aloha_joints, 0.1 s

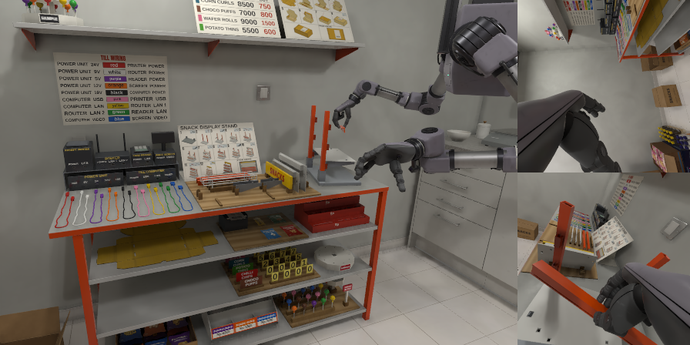R joints 6 49 106 57 -71 1, 492 -442 280, -7 10 -99, 97 24 -4, 13, tips 15 33 124, 22 61 125, 5 61 126, -12 43 56, -28 40 51. L joints -48 11 128 -70 -54 31, 235 435 275, 5 86 -51, -98 -6 -21, 96, tips 15 12 123, 26 -105 124, 5 -106 125, -16 -106 122, -40 -102 103. Torso joints 637. Base. Camera 201 1359 555, 37 -88 -29, -92 -39 2
[-0.835, 0.193, 2.233, -1.216, -0.951, 0.542, 1.00, 0.015, 0.012, 0.123, 0.026, -0.105, 0.124, 0.005, -0.106, 0.125, -0.016, -0.106, 0.122, -0.040, -0.102, 0.103, 0.097, 0.851, 1.850, 1.001, -1.246, 0.012, 0.14, 0.015, 0.033, 0.124, 0.022, 0.061, 0.125, 0.005, 0.061, 0.126, -0.012, 0.043, 0.056, -0.028, 0.040, 0.051, 0.637, 0.000, 0.000, 0.000]

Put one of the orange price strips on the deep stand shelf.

[-0.835, 0.194, 2.232, -1.216, -0.951, 0.544, 1.00, 0.015, 0.012, 0.123, 0.026, -0.105, 0.124, 0.005, -0.106, 0.125, -0.016, -0.106, 0.122, -0.040, -0.102, 0.103, 0.015, 0.853, 1.759, 1.099, -1.079, -0.245, 0.00, 0.016, 0.040, 0.122, 0.022, 0.057, 0.124, 0.005, 0.057, 0.124, -0.012, 0.043, 0.056, -0.028, 0.040, 0.051, 0.637, 0.000, 0.000, 0.000]
